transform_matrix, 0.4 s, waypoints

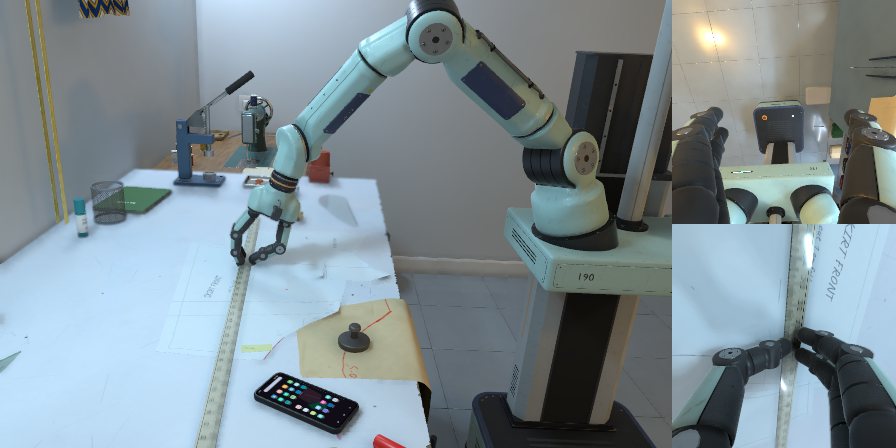R 65 -869 18, 2 -34 -94, 8 -94 34, 5, tips 0 -1 172, 15 26 180, -15 26 180. L 527 -73 295, 0 0 -100, 0 -100 0, 152, tips 0 92 177, 15 -91 178, -15 -91 178. Camera 1205 -692 526, -94 0 -35, -1 100 4
right matrix: 0.997 0.078 0.021 0.065 0.081 -0.937 -0.340 -0.869 -0.006 0.341 -0.940 0.018; gripper: 0.005; thumb: 0.000 -0.001 0.172; index: 0.015 0.026 0.180; middle: -0.015 0.026 0.180
left matrix: 1.000 0.000 0.000 0.527 0.000 -1.000 0.000 -0.073 0.000 0.000 -1.000 0.295; gripper: 0.152; thumb: 0.000 0.092 0.177; index: 0.015 -0.091 0.178; middle: -0.015 -0.091 0.178

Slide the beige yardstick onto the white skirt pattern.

right matrix: 0.997 0.078 0.021 0.066 0.081 -0.937 -0.340 -0.870 -0.007 0.341 -0.940 0.015; thumb: 0.000 -0.001 0.173; index: 0.015 0.040 0.180; middle: -0.015 0.040 0.180
